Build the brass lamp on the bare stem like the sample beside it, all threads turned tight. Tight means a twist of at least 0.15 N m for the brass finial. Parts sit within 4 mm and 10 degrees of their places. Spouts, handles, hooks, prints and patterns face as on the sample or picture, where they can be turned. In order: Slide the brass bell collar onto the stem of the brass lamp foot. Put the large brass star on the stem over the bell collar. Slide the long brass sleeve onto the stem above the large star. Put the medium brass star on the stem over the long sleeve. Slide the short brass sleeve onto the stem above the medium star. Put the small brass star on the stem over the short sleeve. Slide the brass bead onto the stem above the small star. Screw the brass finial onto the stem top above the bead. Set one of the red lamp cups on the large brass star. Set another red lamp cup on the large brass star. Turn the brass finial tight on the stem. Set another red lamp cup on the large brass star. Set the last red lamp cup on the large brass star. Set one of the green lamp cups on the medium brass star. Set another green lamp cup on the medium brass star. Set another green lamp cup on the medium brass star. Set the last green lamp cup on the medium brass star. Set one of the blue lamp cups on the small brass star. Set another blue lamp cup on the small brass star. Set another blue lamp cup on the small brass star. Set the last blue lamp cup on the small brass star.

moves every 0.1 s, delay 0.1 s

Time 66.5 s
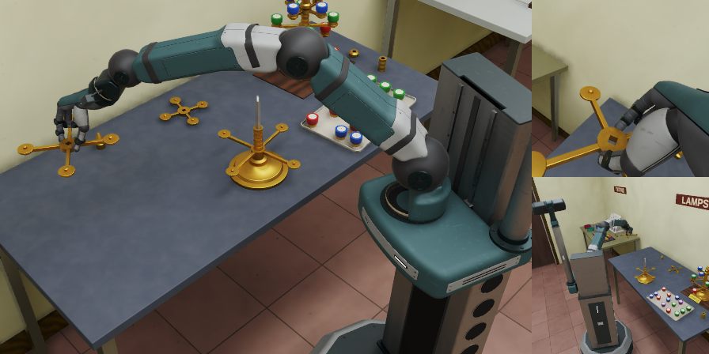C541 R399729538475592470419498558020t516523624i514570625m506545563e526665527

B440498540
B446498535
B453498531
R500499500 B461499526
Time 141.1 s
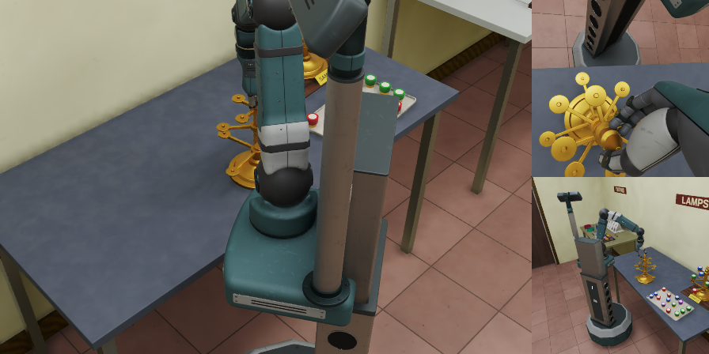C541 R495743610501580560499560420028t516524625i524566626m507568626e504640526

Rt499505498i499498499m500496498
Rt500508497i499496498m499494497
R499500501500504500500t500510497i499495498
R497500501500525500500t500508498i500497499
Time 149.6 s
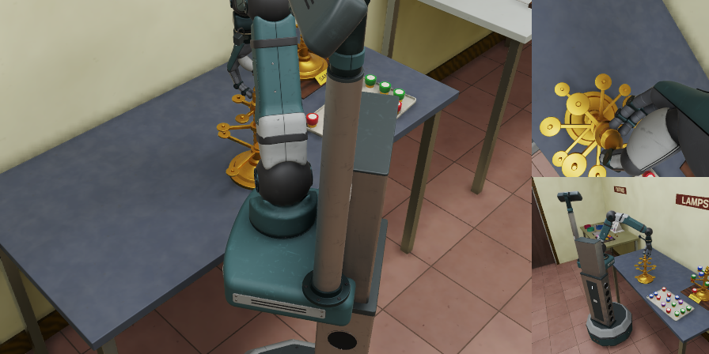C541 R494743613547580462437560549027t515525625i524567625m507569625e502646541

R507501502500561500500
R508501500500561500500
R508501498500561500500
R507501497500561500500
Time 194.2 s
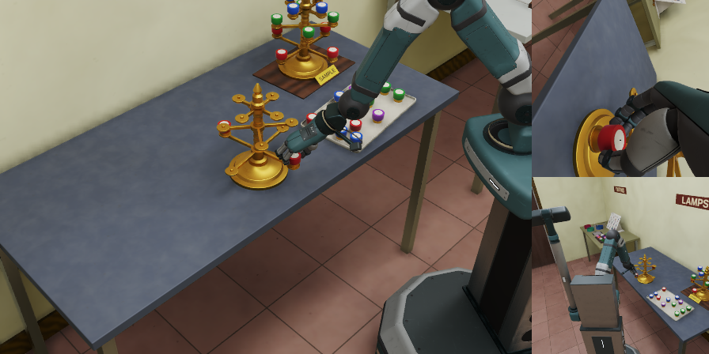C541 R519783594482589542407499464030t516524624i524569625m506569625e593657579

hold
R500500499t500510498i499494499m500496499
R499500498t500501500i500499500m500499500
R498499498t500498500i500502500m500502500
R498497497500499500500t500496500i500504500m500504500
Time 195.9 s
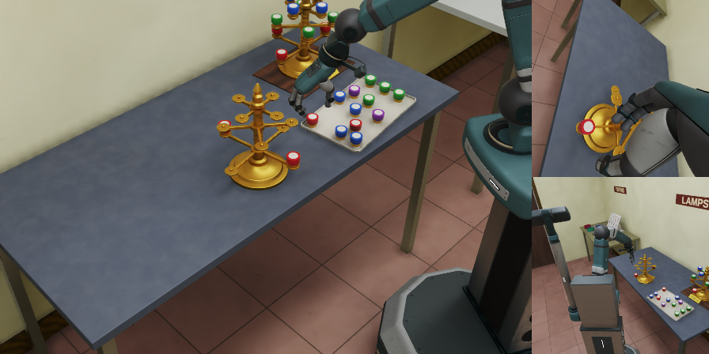C541 R531736591524596518404526488046t515517624i524577626m506577625e624640574

R507466503495510490500
R506474503496508492500
R504486502498505495500
R501495501
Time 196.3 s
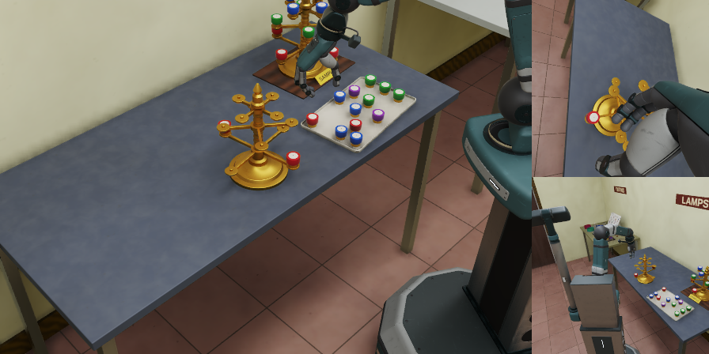C541 R534726592535593509407536497046t515517624i524577626m506577625e626640574

R500499500500500499500
hold
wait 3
R499501501
hold
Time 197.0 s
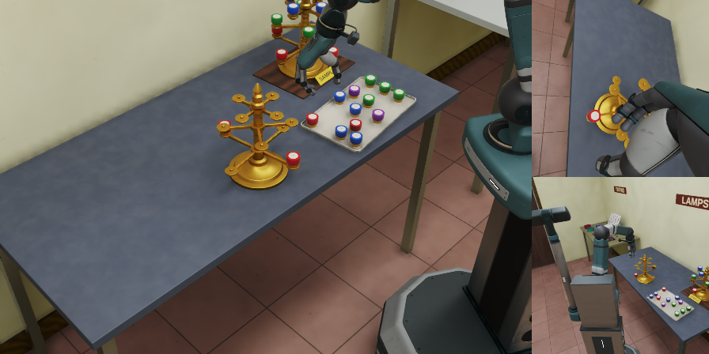C541 R535725592537593509407537498046t515517624i524577626m506577625e625640575

hold
hold
B501500499
B510500491
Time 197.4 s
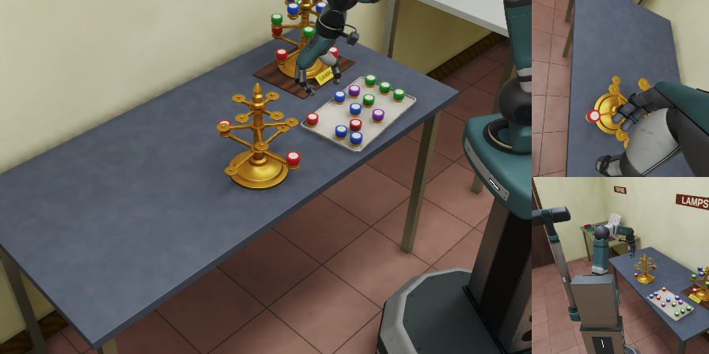C541 R534725592537593509407537498046t515517624i524577626m506577625e625640575

B524500477
R497501500 B536499464
B537499462
R500500501 B527499472
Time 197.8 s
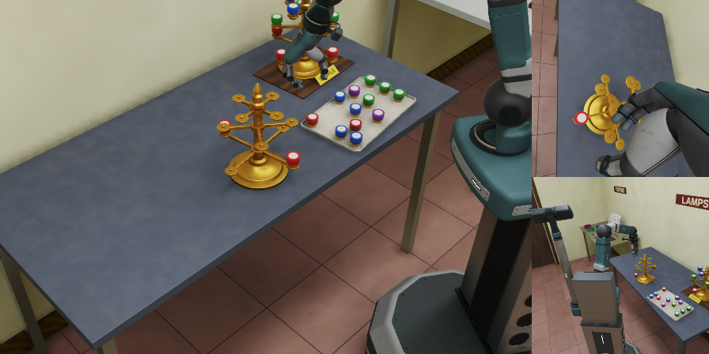C541 R523725600537593506407537506046t515517624i524577626m506577625e613640575

B512500488
hold
R502499499
hold
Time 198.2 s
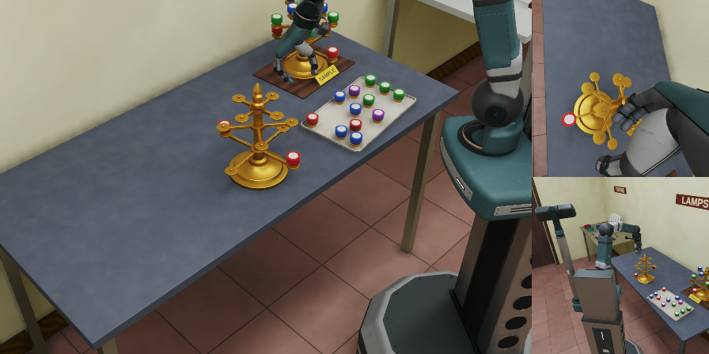C541 R522725603537593505407537508046t515517624i524577626m506577625e610640576

hold
hold
hold
hold
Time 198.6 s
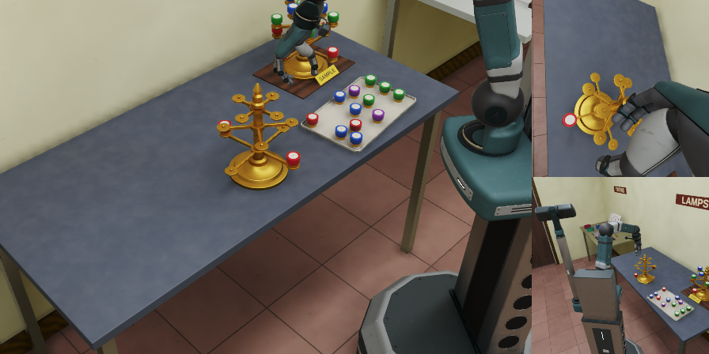C541 R522725602537593505407537508046t515517624i524577626m506577625e610640575

R487499505498503497500
R473497510497506494500
R460498515495509491500
R455499518495511489500
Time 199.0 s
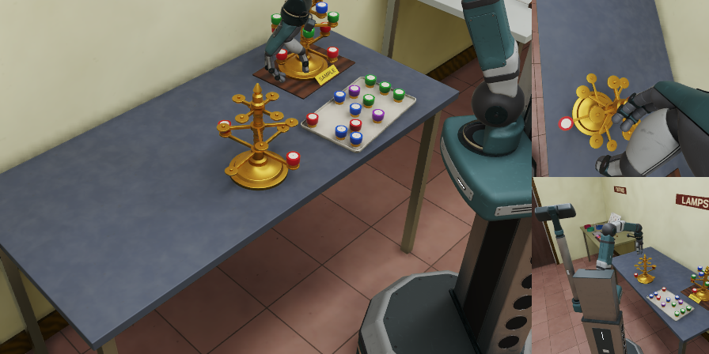C541 R512724606544590498411544513046t515517624i524577626m506577625e597645580

R455504517495511489500
R459511515496510490500
R470518510497508492500
R482521506498505495500
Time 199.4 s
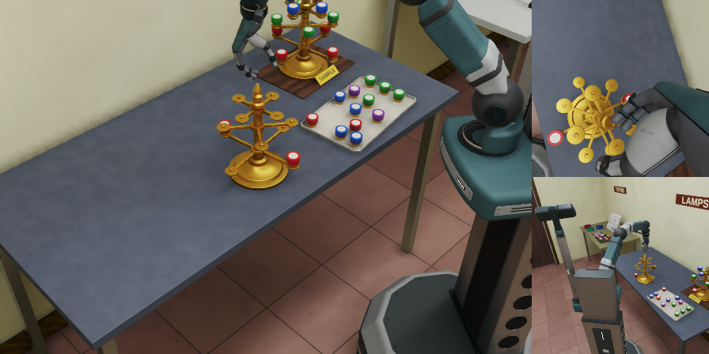C541 R497727611555582486421557521046t515517624i524577626m506577625e578658587

R492514503499503498500
hold
R500500500500500500500
hold
hold
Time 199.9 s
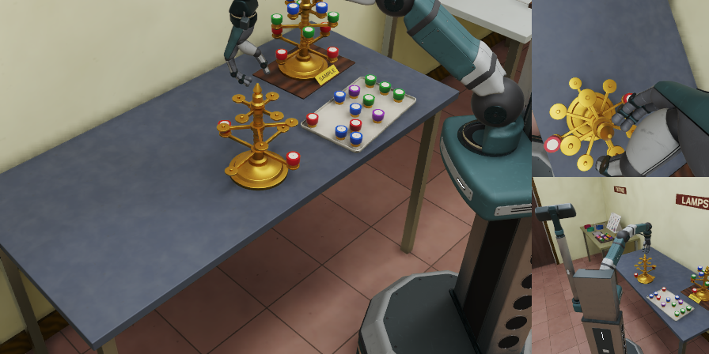C541 R494731612558580482424560523046t515517624i524577626m506577625e571666589

R500507500t500502500i499499500
R500515500t500506500i499497500m500498500
R500520500t500501500i500499500m500500501
R500520500t500505500i500497500m500497500
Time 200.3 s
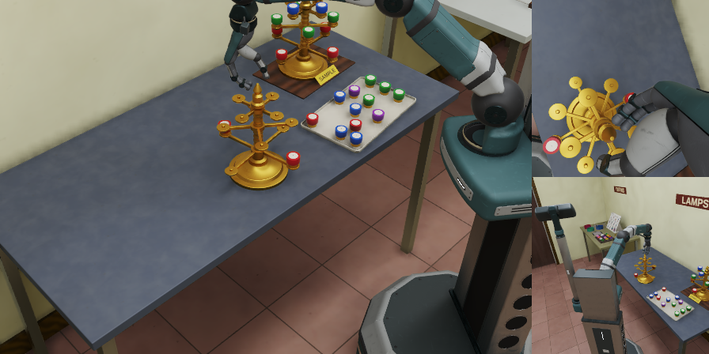C541 R494737612558580482424561523041t515520624i524575626m506576625e570667589

R500519500t500498500i501500500m500499500
R500517500i500499500
R500510500i500501500
hold
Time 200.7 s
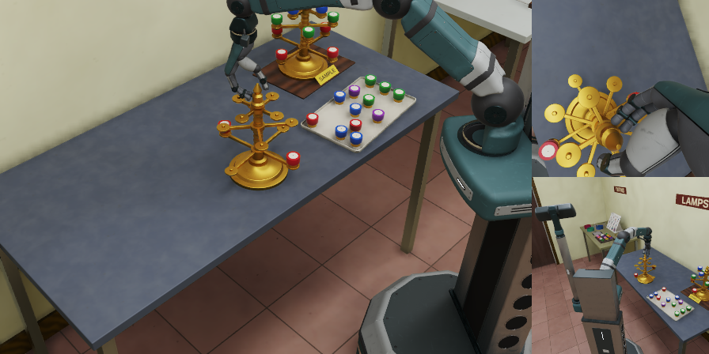C541 R494743612558580482424561523041t515519624i524575626m506575625e569668590

R500500500
hold
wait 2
R500500500500499500500
R500500499500492500500
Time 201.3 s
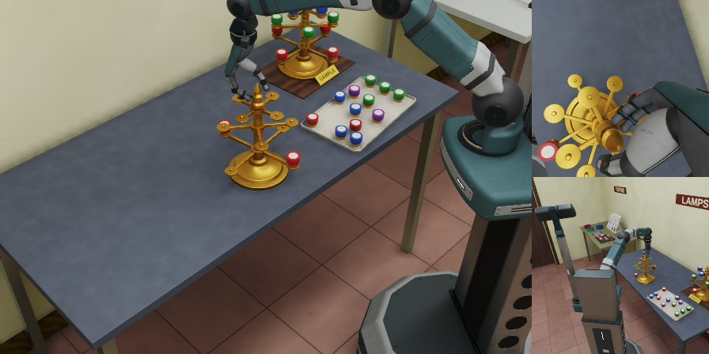C541 R494743612558580483424560523042t515518624i524575626m506575625e569668590

R500500498500486500500t500506500i500494500m500494500
R500500498500487500500t500512500i500488500m500488500
R500501499500491500500t500512500i500488500
Rt500504499i499498499m500498499
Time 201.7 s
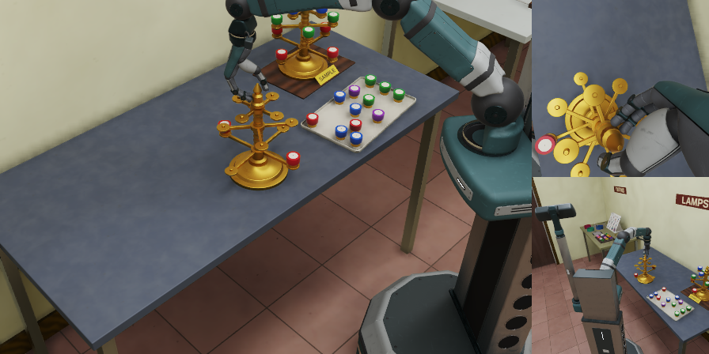C541 R494744612560580492421560510029t515525624i524568626m506570626e569668589

Rt500503499m500498498
Rt500505498i499501499
Rt500510498i500494499m500492498
R500500500500504500500t500511498i500493499m500491498
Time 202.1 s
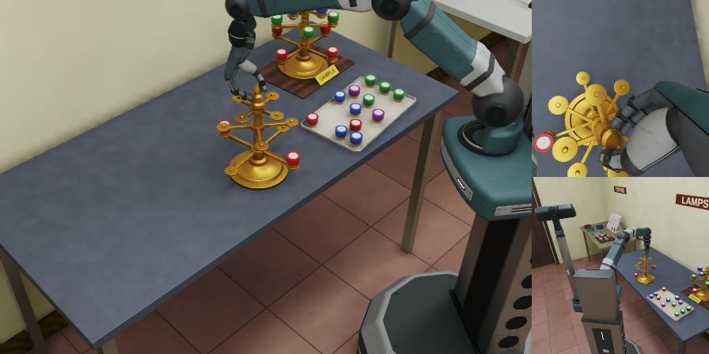C541 R494744612560580493421560509028t515526624i523568625m506570625e569668589

R501500502500523500500t500511498i500493499
R503500505500545500500t501513497m500490497
R505501506500556500500t503514497
R506501505500554499500t504515496m499489497
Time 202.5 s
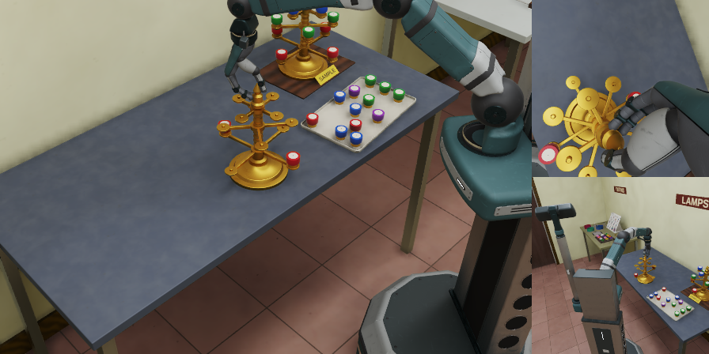C541 R493744612551580469431560541026t513526624i524565625m507570626e571666590

R505501503500535499500t505516496i499495499m499488497
R503501501500514499500
Rt505518495i498494498m498487496
hold
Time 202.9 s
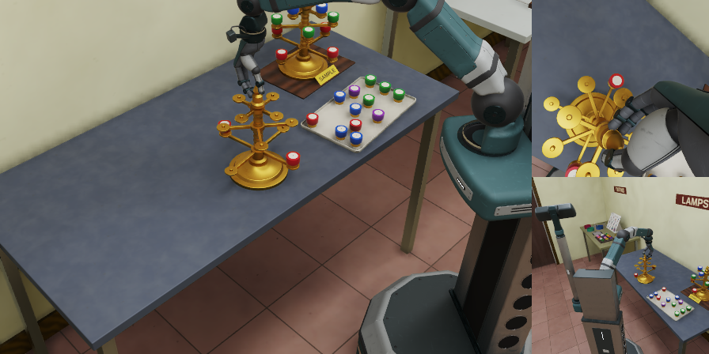C541 R494744613534580451453559565026t513526624i524564625m507570626e573664591

R502501500499502499500t506520494i498493498m498486495
R504501500499513499500t506521494
R505501501499523499500t507522493i499492498m499485495
R505501501499519499500
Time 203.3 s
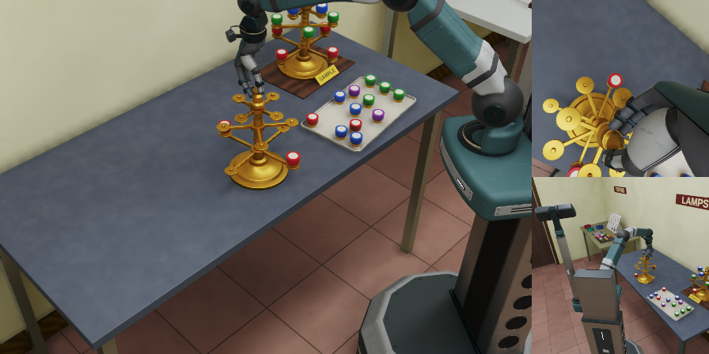C541 R494744613530580449458559568026t513527624i524565625m506570626e574663591

Rt507524492i498491497m499484494
R502501499499502498500
R502501499t507526491i498490497m499483494
hold
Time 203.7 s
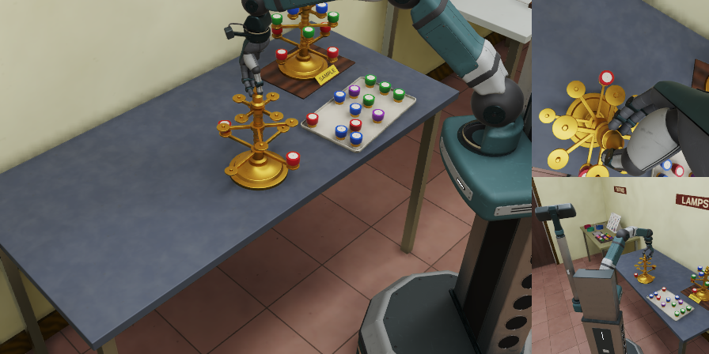C541 R494744613521580445469559574025t513527624i524564625m507570626e575662590

R503501499499503498500
R504501500499513499500
R505501500499522499500
R504501499499518498500t508527491
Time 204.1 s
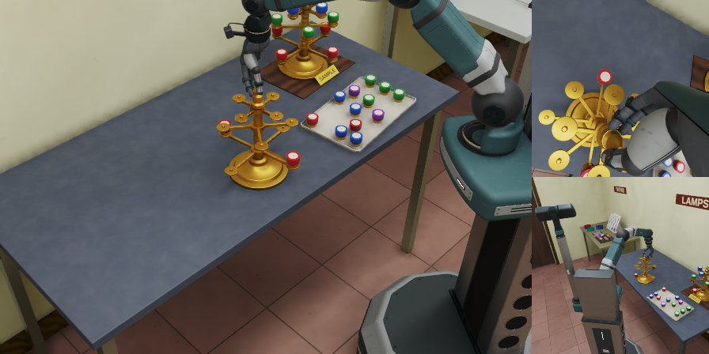C541 R494744613515580442478559577025t513527624i525564625m507570626e577660590

R503501499499508498500
hold
hold
Rt505514496i499495498m499491497
